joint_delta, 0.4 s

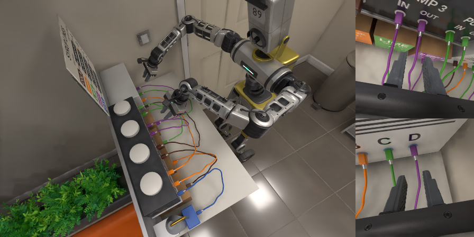R joints 106 70 -112 93 -112 58 -151, 549 -452 1015, 53 -21 -82, -4 -97 22, 27. L joints 105 14 -90 81 75 -71 73, 580 -23 1146, 58 -20 -79, -4 -97 22, 27. Torso joints 445. Base. Camera 660 432 1821, -16 -50 -85, -88 47 -12

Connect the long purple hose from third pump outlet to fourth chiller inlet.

R573612532645530597495500 L555550503673517422604500 B500500500
